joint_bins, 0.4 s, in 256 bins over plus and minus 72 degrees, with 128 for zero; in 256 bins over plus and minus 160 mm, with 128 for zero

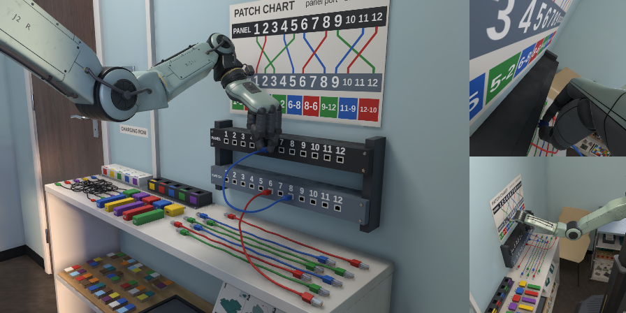R joints -80 48 64 -41 -109 88, 322 646 238, 5 10 -99, 94 -35 1, 0, tips 19 42 148, 21 70 150, 8 54 76, -14 52 67. Torso joints 701. Base. Camera 698 -254 411, -45 87 -20, 89 45 0

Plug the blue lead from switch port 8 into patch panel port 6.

127 123 136 126 128 130 0 126 119 131 126 137 131 128 128 128 128 128 128 128 128 128 128
